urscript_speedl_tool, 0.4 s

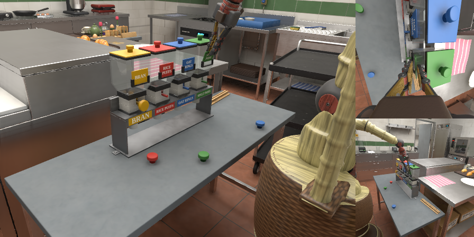R 151 232 1161, -26 93 24, -69 -36 63, 12. Base. Camera 566, 1 43 90, 100 -3 0

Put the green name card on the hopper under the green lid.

speedl(in_tool([0.001, -0.003, -0.028, 0.00, 0.00, 0.00]), a=5)
rq_move(232)
set_base([0.000, 0.000, 0.000])
